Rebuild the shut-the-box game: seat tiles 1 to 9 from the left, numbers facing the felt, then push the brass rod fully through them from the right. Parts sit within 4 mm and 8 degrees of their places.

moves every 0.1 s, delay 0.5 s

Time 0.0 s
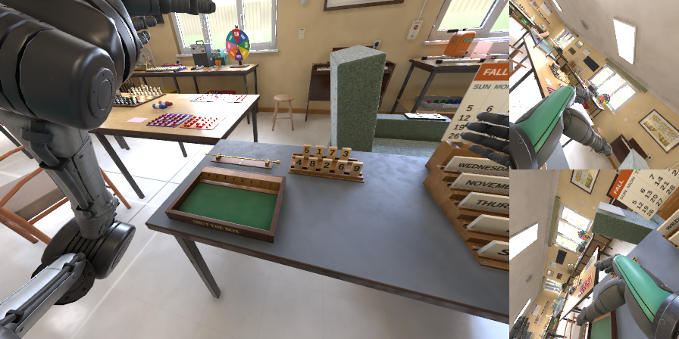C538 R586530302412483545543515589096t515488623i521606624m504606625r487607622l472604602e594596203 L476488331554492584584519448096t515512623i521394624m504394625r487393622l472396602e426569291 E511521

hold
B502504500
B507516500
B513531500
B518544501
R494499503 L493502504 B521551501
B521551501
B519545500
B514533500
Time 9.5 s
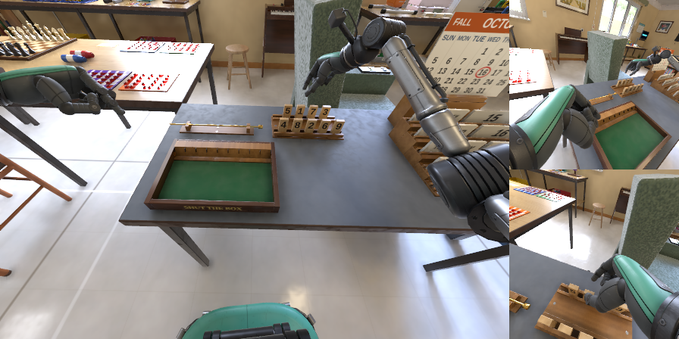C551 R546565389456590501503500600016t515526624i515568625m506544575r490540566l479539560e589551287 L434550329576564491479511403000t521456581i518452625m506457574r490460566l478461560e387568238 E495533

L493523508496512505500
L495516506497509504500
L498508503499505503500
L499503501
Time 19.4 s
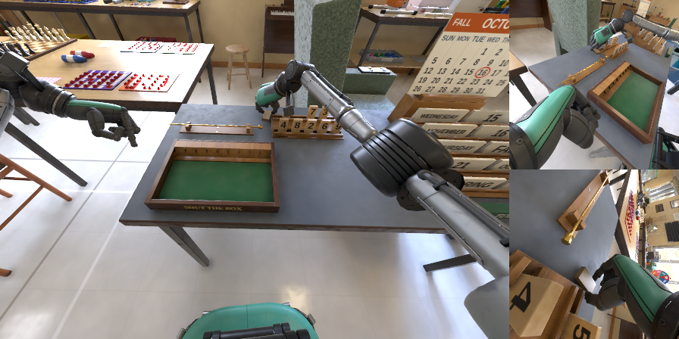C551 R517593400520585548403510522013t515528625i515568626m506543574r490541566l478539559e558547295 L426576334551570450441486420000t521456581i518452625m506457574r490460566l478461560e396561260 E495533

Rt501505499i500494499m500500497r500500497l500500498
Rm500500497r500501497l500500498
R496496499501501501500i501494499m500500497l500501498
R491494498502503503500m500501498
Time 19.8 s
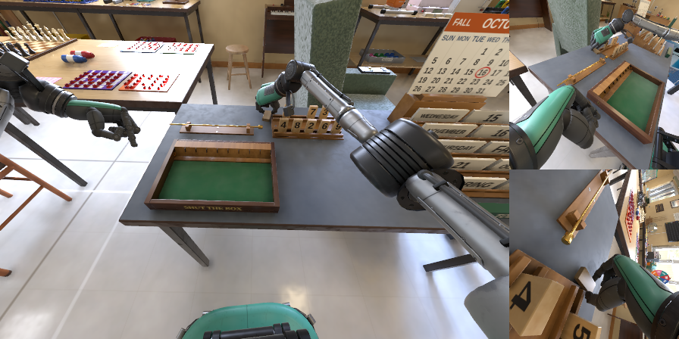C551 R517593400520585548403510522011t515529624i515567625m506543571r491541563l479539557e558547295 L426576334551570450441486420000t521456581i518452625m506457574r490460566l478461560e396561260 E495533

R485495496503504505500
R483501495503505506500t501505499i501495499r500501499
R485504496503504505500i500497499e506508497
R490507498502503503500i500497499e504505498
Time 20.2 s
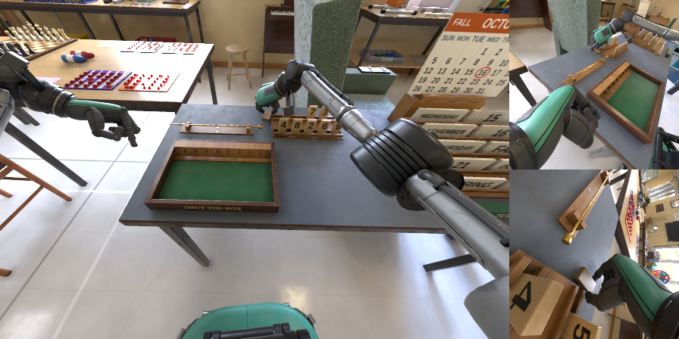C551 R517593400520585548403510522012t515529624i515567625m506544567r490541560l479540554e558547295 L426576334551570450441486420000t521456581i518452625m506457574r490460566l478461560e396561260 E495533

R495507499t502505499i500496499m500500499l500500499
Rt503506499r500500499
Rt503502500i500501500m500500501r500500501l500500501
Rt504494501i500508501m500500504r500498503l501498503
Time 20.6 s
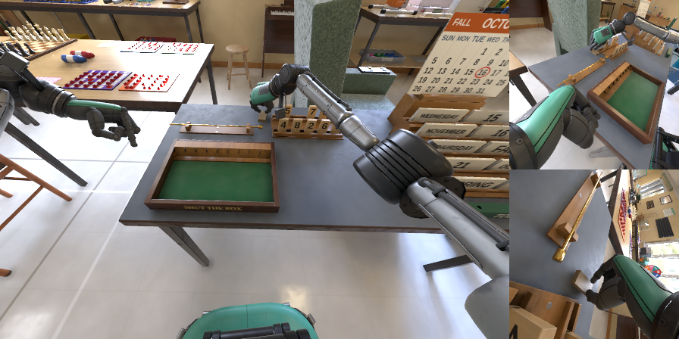C551 R511592399517585550404503528006t514532623i516562624m507544565r490542558l478541553e560551294 L426576334551570450441486420000t521456581i518452625m506457574r490460566l478461560e396562260 E495533

Rt503488501i499512501m500499508r500498507l501498505
Rt504486501i499511501m500499507r500499504l500499503
Rt505486501m500500505r500500502l500500502
Rt507489501i500502500r500500502l500500502
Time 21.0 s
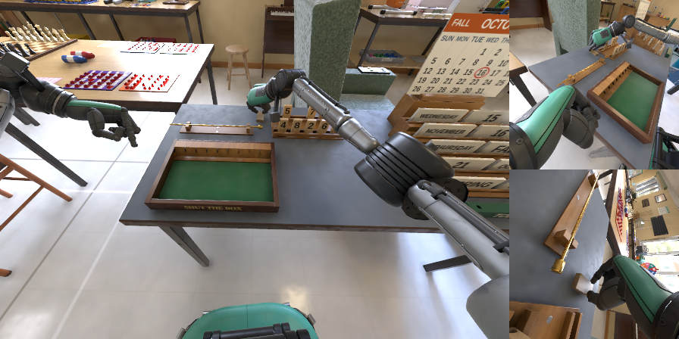C551 R509592399517584552404501529006t512532623i516561624m507544564r490542557l478541552e561552294 L426576334551570450441486420000t521456581i518452625m506457574r490460566l478461560e396562260 E495533

R501502500t506496500
Rt500501500r500500502l501500502
Rt500503500
R500498499r500500501l500500501
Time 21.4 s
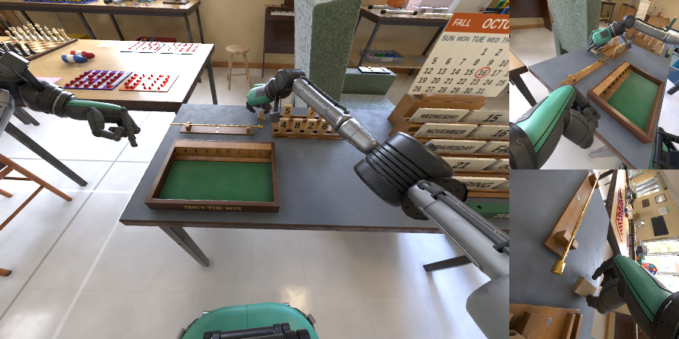C551 R509593398517584552404501529022t510522624i515573625m507543572r490540563l478539557e561552294 L426576334551570450441486420000t521456581i518452625m506457574r490460566l478461560e396562260 E495533

R499491497501501500500t499502500
R497484494503503499500
R494482487506506498500
R491486481508508497500
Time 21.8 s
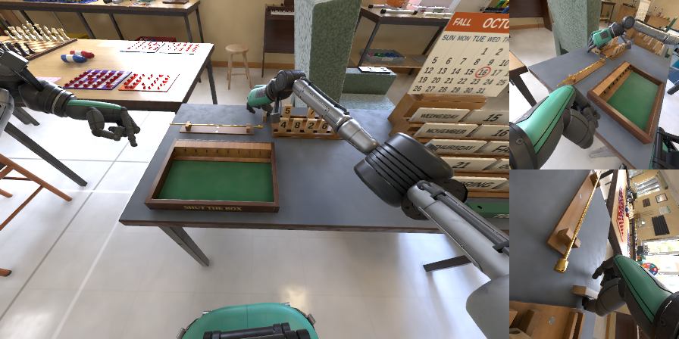C551 R509594398517584551404501529028t516516624i515574625m507544574r490540565l479539559e561552294 L426576334551570450441486420000t521456581i518452625m506457574r490460566l478461560e396561260 E495533

R491491481508507497500
R493494486506505498500
R496497492503503499500
hold
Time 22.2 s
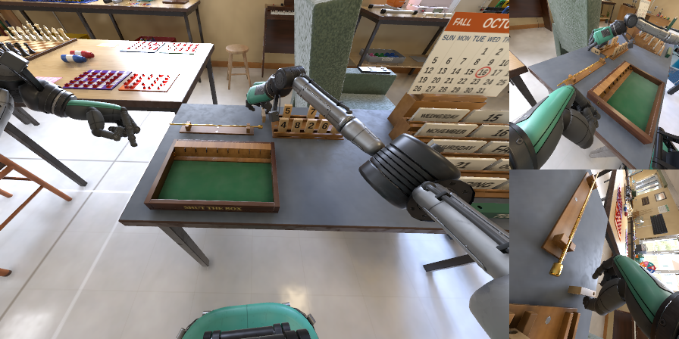C551 R509589397519583553405501532025t515519624i515574625m507544574r490540566l478539560e564553293 L426576334551570450441486420000t521456581i518452625m506457574r490460566l478461560e396561260 E495533

hold
hold
R506499502500495500500
R512500504500490500500
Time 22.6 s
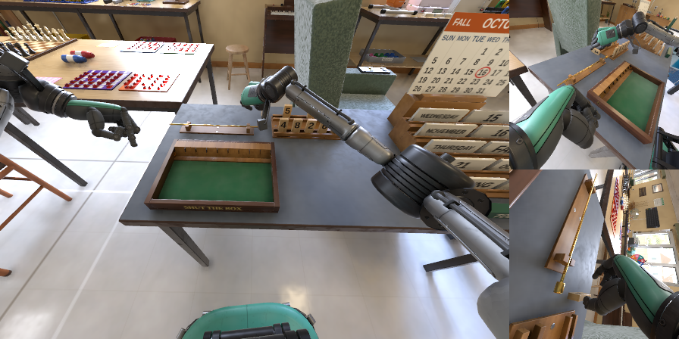C551 R506586390526576559409500541025t515519624i515574625m507544574r490540566l478539560e570556291 L426576334551570450441486420000t521456581i518452625m506457574r490460566l478461560e396561260 E495533

R515504507500488501500
R512509507500488501500
R507511505500488500500
R502511502500488500500
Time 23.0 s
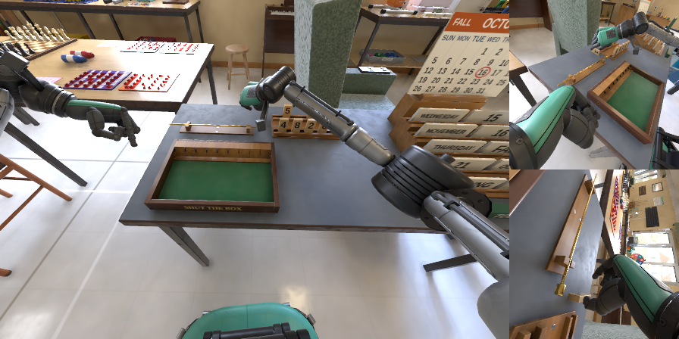C551 R505586390527576559409501540025t515519624i515574625m507544574r490540566l478539560e571556291 L426576334551570450441486420000t521456581i518452625m506457574r490460566l478461560e396561260 E495533

R495506500500491500500
R490501499500494500500
R487496498500496500500
R487495498500496500500
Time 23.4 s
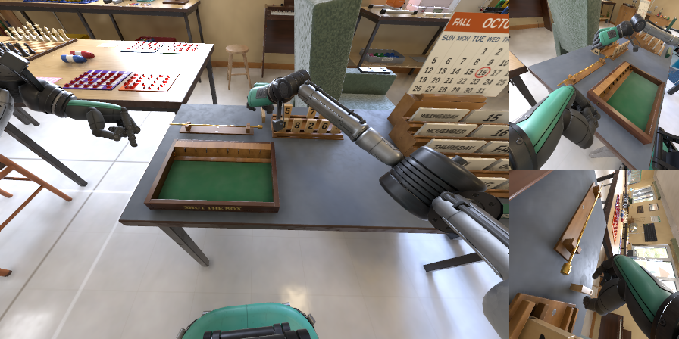C551 R510588393516576563403500525025t515519624i515574625m507544574r490540566l478539560e574556290 L426576334551570450441486420000t521456581i518452625m506457574r490460566l478461560e396561260 E495533

R491493497
R494492496500498500500
R499492494500498500500
R503493494500497500500
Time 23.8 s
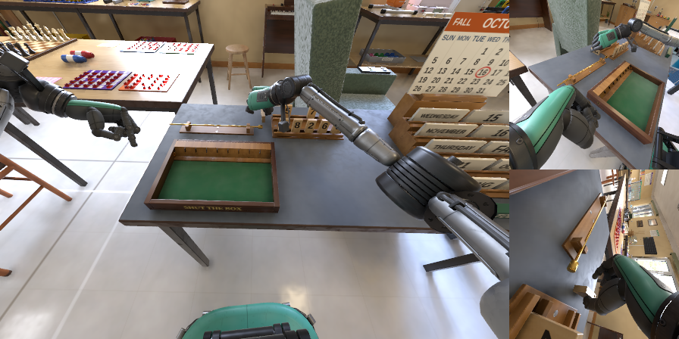C551 R508590393509576564401500514025t515519624i515574625m507544574r490540566l478539560e573557290 L426576334551570450441486420000t521456581i518452625m506457574r490460566l478461560e396561260 E495533

R504495496
R502498498
hold
hold
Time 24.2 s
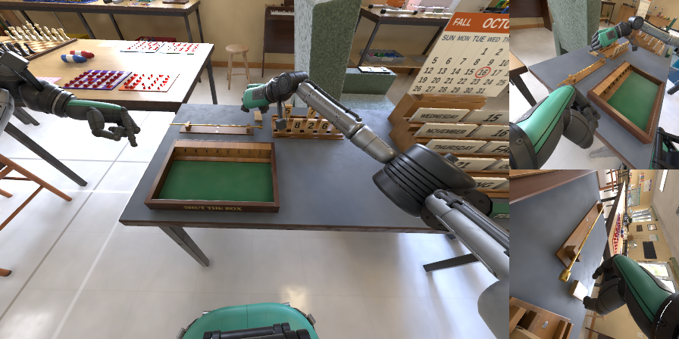C551 R504587391506576564400500509025t515519624i515574625m507544574r490540566l478539560e571556291 L426576334551570450441486420000t521456581i518452625m506457574r490460566l478461560e396561260 E495533

R503502499500498500500t500501500i500499500
R505505499500496500500t500504500i500496500l501500499
R508508498500493500500t500501500i500499500l501500500
R508510498500492500500t500504500i500496500
R507512498500494500500t500499500i500501500
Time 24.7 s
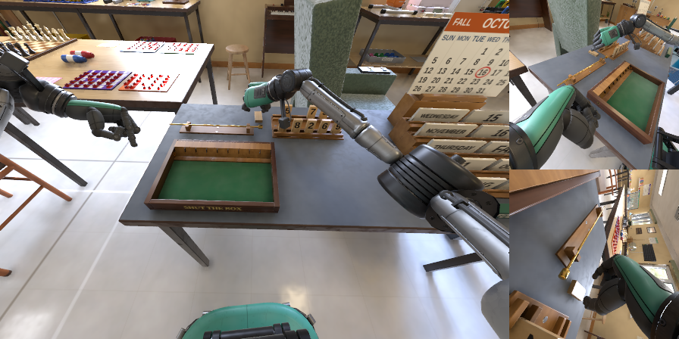C551 R505586390505576564400500507025t515519624i515574625m507544574r490540566l478539560e573556291 L426576334551570450441486420000t521456581i518452625m506457574r490460566l478461560e396561260 E495533

R504512499500497500500
R502511500
R500509500i500501500
R500506500
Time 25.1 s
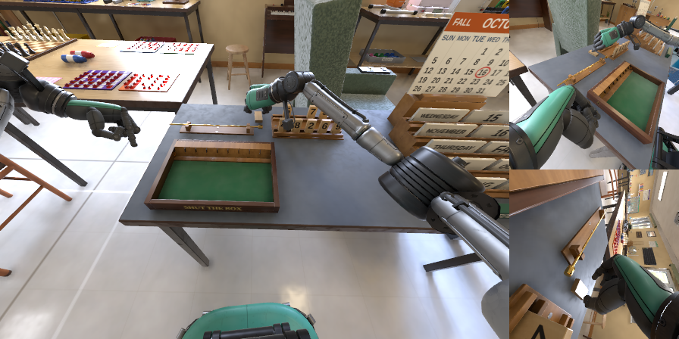C551 R506587390502576565400500503022t515521624i515572625m507544574r490540566l479539559e574557290 L426576334551570450441486420000t521456581i518452625m506457574r490460566l478461560e396561260 E495533

hold
hold
Rt500502500i500498500
Rt500505500i500496500
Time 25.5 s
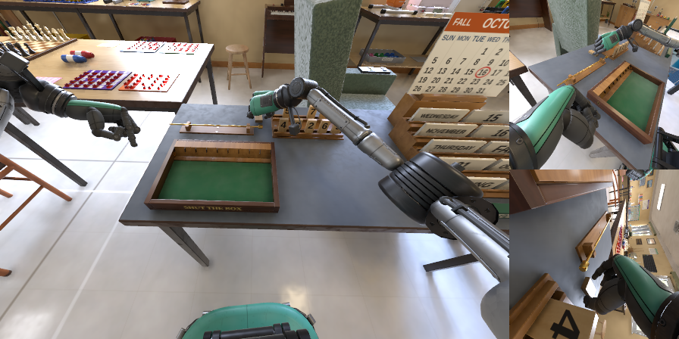C551 R508593389498576565400500496023t515520624i515573625m507544574r490540566l479539560e574559289 L426576334551570450441486420000t521456581i518452625m506457574r490460566l478461560e396561260 E495533

hold
Rt501504500i500495500
Rt501504500i501495500
Rt501504500i501494500
Rt501504500i501494500
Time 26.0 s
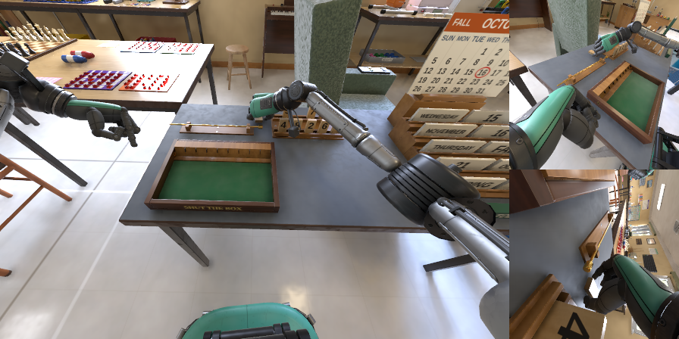C551 R508594389498576565400500496023t514520624i515573625m507544574r490540566l479539560e574559289 L426576334551570450441486420000t521456581i518452625m506457574r490460566l478461560e396561260 E495533

Rt500504500i500494500
Rt501502500i501495499
R501501500t501508498i501490497m500500498r500500498l500501498
Rt502513496i503486495m500500497r500500497l500500497
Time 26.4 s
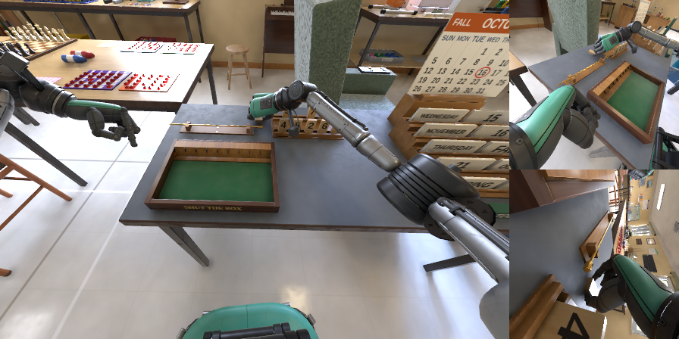C551 R508594389497576565400500496017t514525624i515570625m507544574r490540566l479539560e574559289 L426576334551570450441486420000t521456581i518452625m506457574r490460566l478461560e396561260 E495533

Rt502514496i502486496m500500497
Rt502515496i502485496m500500497r500500497l501500497
Rm500500497r500500497
Rm500500497r500500497l501501498
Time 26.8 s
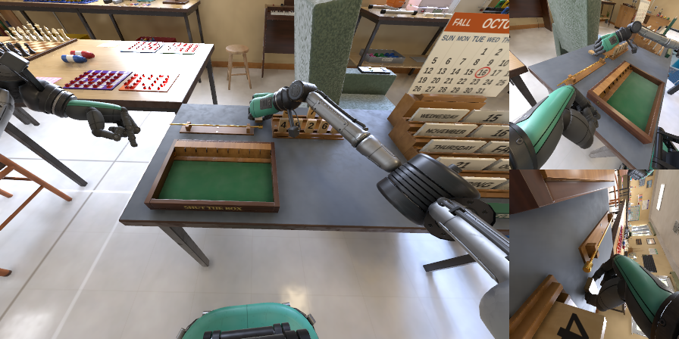C551 R508594389497576565400500496013t514527625i515567626m507544574r490540566l479539560e574559289 L426576334551570450441486420000t521456581i518452625m506457574r490460566l478461560e396561260 E495533

Rm500500497r500500497l500500498
R500499500
R500492500m500500497r500501497l500500498
R500482499499500500500t502513497i502488497m500500497l500501498e504489503
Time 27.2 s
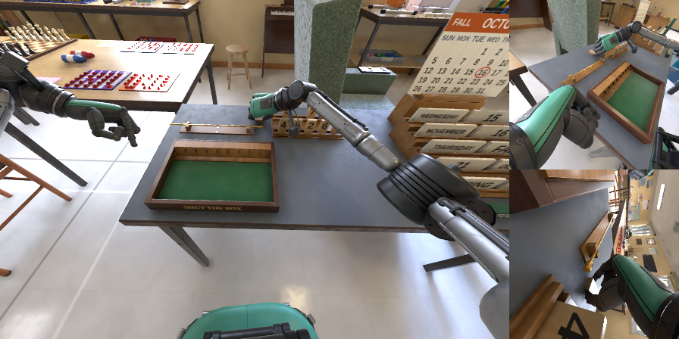C551 R508594389498576565400500496012t514528624i515566625m507544570r490540562l479539556e574559289 L426576334551570450441486420000t521456581i518452625m506457574r490460566l478461560e396561260 E495533

R498468496495501501500t501508498i501492498
R496460492489502501500t501507499i501493499m500501499r499502499l500501499
R493461486484502502500r499502500l500501500
R492468482482503502500m500500501
R490479478481503503500t500507498r500500501l500500501
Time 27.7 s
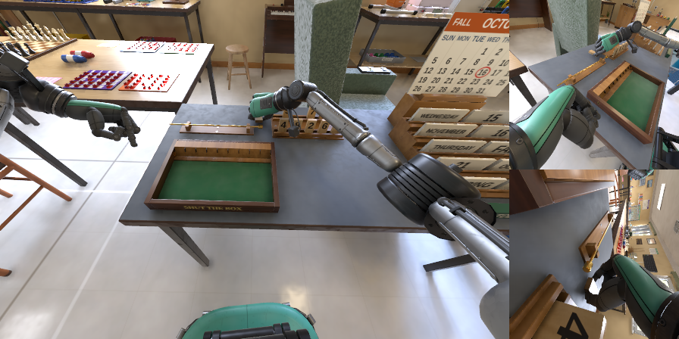C551 R508594389498576564400500496012t515528624i515566625m507544566r491540559l479539553e574559289 L426576334551570450441486420000t521456581i518452625m506457574r490460566l478461560e396562260 E495533

R488486475481503503500
R487491472481503502500
R487493471481503502500
R487493471481503502500
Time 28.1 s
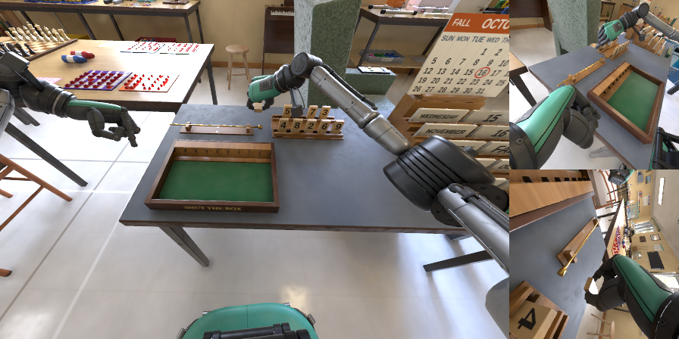C551 R507581387498582557400499498013t515528624i515566626m507545563r490542557l479541552e573551292 L426576334551570450441486420000t521456581i518452625m506457574r490460566l478461560e396561260 E495533

R488494472482503502500
R488494472482503502500
R488495472481503503500
R487495471481503503500e498500501
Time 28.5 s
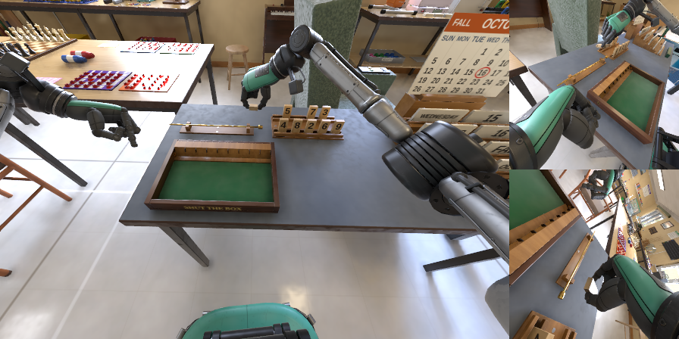C551 R503574377496594533400495503013t515528624i515566626m507544564r490542558l478541552e571547294 L426576334551570450441486420000t521456581i518452625m506457574r490460566l478461560e396561260 E495533

R487495471481503502500
R488495472481504502500
R488495472481503503500
R488496471481503503500
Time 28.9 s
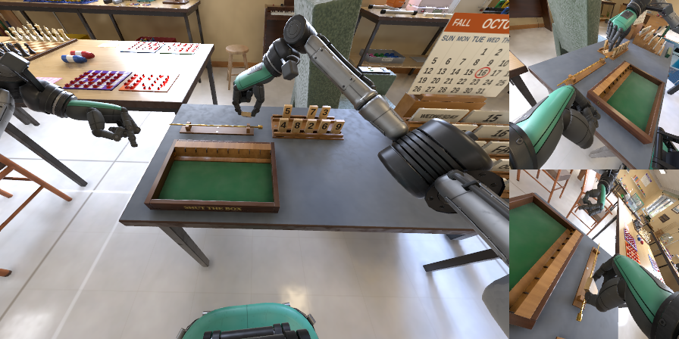C551 R497571364494600508401494509013t515528624i515566626m507544564r490542558l478541553e569546294 L426576334551570450441486420000t521456581i518452625m506457574r490460566l478461560e396562260 E495533

R488496471481503502500
R488498471481503502500
R488501472482503502500
R488508472482503502500
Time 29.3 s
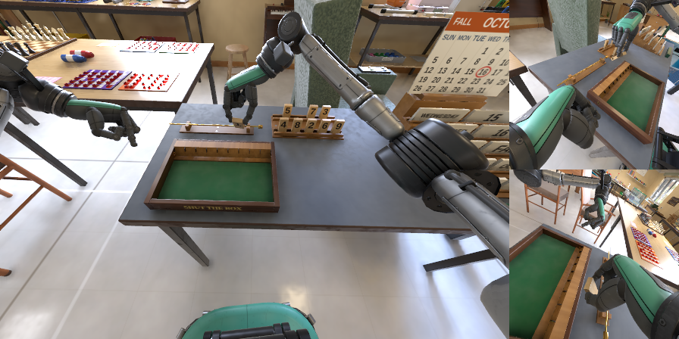C551 R492569351491598482401494515013t515528624i515566626m507544564r490542558l478541553e568547294 L426576334551570450441486420000t521456581i518452625m506457574r490460566l478461560e396561260 E495533

R489513473482503503500
R490518476483503503500
R492519480486503502500
R493516484489502501500
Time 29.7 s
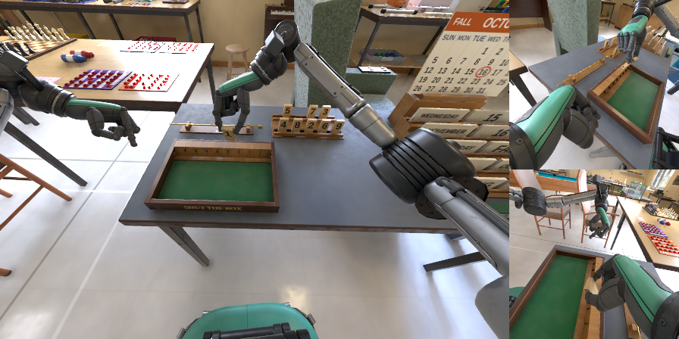C551 R486567337485588454403495522013t515528624i515566626m507544564r490542558l478541553e567551293 L426576334551570450441486420000t521456581i518452625m506457574r490460566l478461560e396561260 E495533

R496512488492501501500
R498507493
R499502498
hold
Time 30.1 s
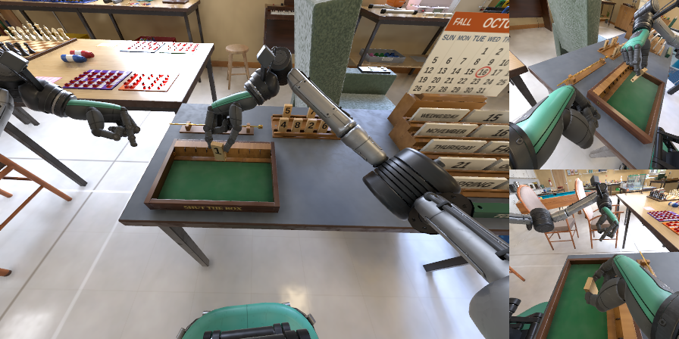C551 R482570326481575437404498527013t515528624i515566626m507544564r490542558l478541553e567559291 L426576334551570450441486420000t521456581i518452625m506457574r490460566l478461560e396561260 E495533

hold
R500500500
R501502500500500501500e503499500
R501505500
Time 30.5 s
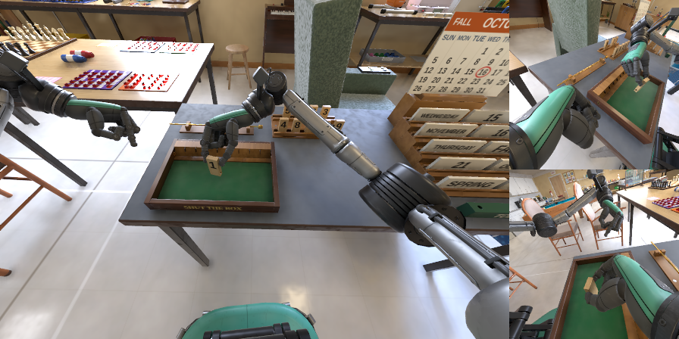C551 R479576320478564427404500529013t515528624i515566626m507544564r490542558l478541553e567564288 L426576334551570450441486420000t521456581i518452625m506457574r490460566l478461560e396561260 E495533

R501506500500500501500
R500506499
R500505499
R500505500
R500505500
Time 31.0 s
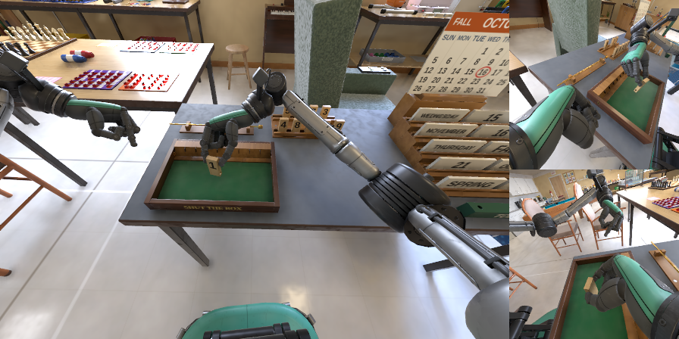C551 R479577320477564427404500529013t515528624i515566626m507544564r490542558l478541553e568564288 L426576334551570450441486420000t521456581i518452625m506457574r490460566l478461560e396561260 E495533

R500504500
R500503500
R500502500
R500502499
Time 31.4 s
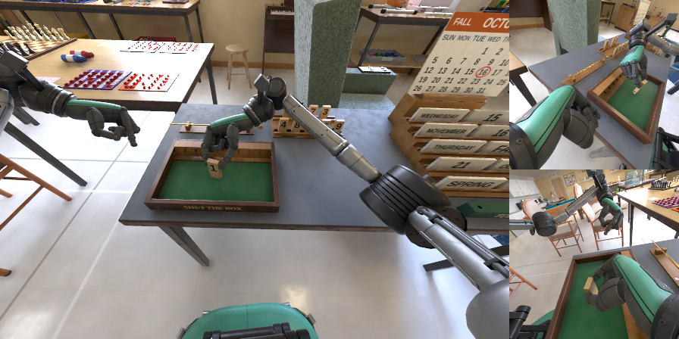C551 R479579320477564427404499529013t515528624i515566626m507544564r490542558l478541553e568565287 L426576334551570450441486420000t521456581i518452625m506457574r490460566l478461560e396561260 E495533

R500502499
R500502500
R500502500
R500500500
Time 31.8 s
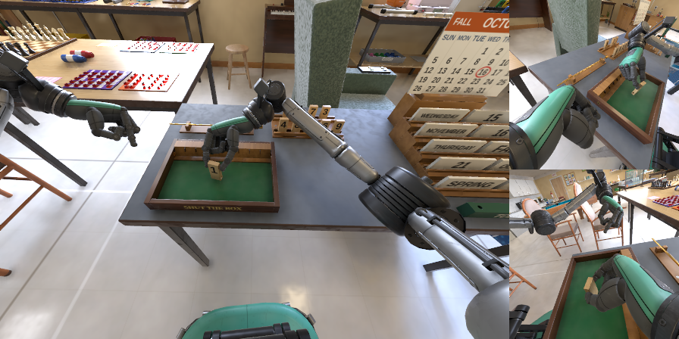C551 R479581320477564427404499529013t515528624i515566626m507544564r490542558l478541553e568566287 L426576334551570450441486420000t521456581i518452625m506457574r490460566l478461560e396561260 E495533

Rt500508498i501491497
Rr500500499
Rl500501499
Rm500500499r500501499
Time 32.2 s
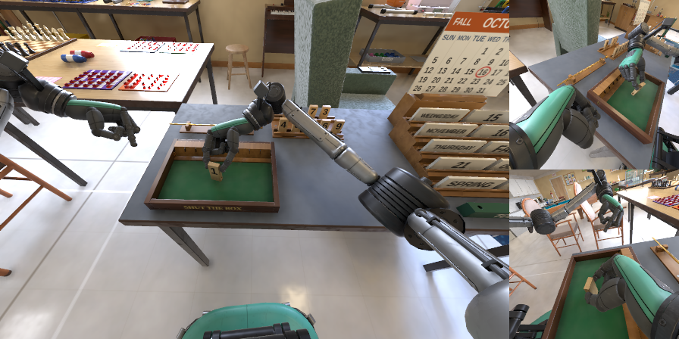C551 R479582320477564427404499529013t515528624i515566626m507544564r490542558l478541553e568566287 L426576334551570450441486420000t521456581i518452625m506457574r490460566l478461560e396561260 E495533

hold
Ri501492498
Rt500504499i501496499
Rt500499500i500501500m500500501r500499500
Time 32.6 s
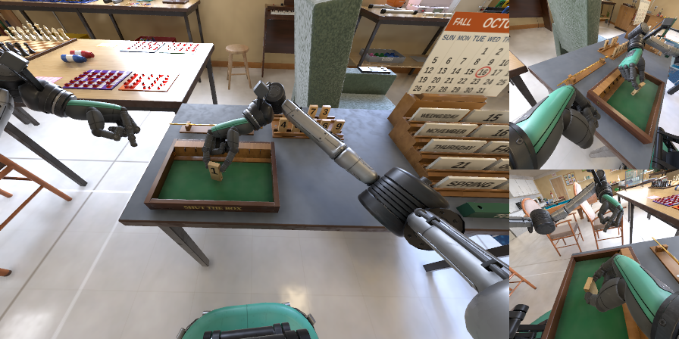C551 R479582320477564427404499529013t515527624i515566626m507544564r490542558l478541553e568566287 L426576334551570450441486420000t521456581i518452625m506457574r490460566l478461560e396561260 E495533

hold
Rt500498500i500501500
Rt500498500i500502500
Rt500497500i500503500
Rt500495500i500506500m500499504r500498502l500499501
Rt500495500m499500506r500499506l501497503
Rm499500506r500499506l500499503
Rm500500505l501499506
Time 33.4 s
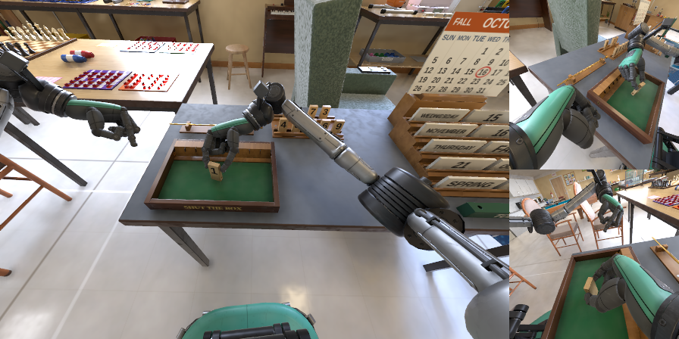C551 R479582320477564427404499529015t515526624i515567625m507544564r490542557l478542552e568566287 L426576334551570450441486420000t521456581i518452625m506457574r490460566l478461560e396561260 E495533

Rm500500502r500499503
Rm500500502r500500502l501499504
R501494500m500500502r500500502
R501485499
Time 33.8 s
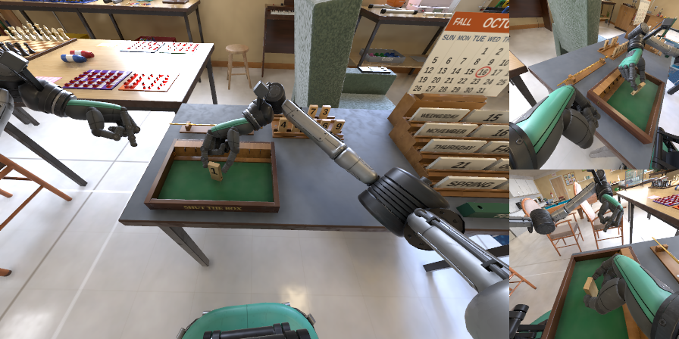C551 R479582320477564427404499529023t515521624i515573625m507544568r490540559l478540553e568566287 L426576334551570450441486420000t521456581i518452625m506457574r490460566l478461560e396561260 E495533

R501481499500504500500
R501483499501509499500
R502488499501513498500
R502492498501516497500
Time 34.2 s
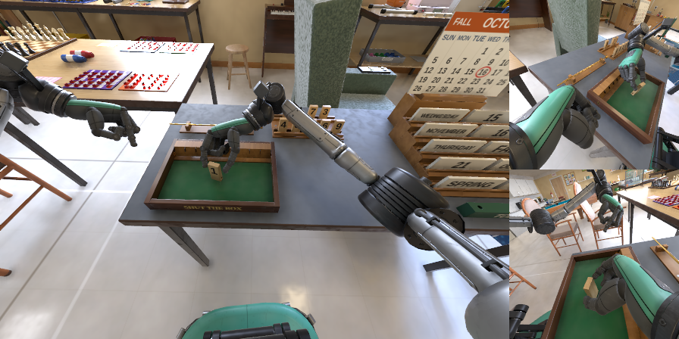C551 R479582320477564427404499529025t515519624i515574625m506544572r490540564l479539559e568566287 L426576334551570450441486420000t521456581i518452625m506457574r490460566l478461560e396561260 E495533

R502496498501518497500
R501497498502519497500
R501496498502519497500
R502496497501519497500
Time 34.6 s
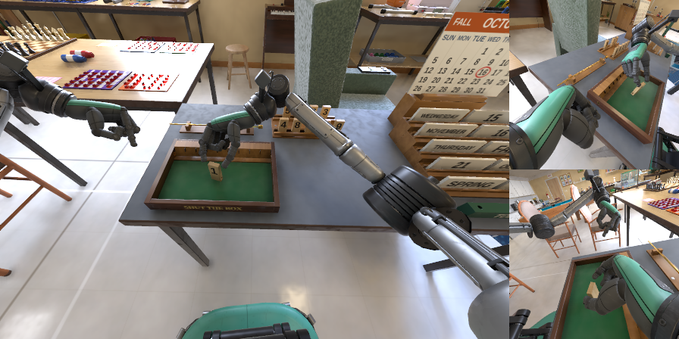C551 R479577320474564428406499533025t515519624i515574625m506543574r490540566l479539560e571565287 L426576334551570450441486420000t521456581i518452625m506457574r490460566l478461560e396561260 E495533

R502496497501518497500
R501497497501518497500e519494494
R501497497502518497500
R501496497502519497500
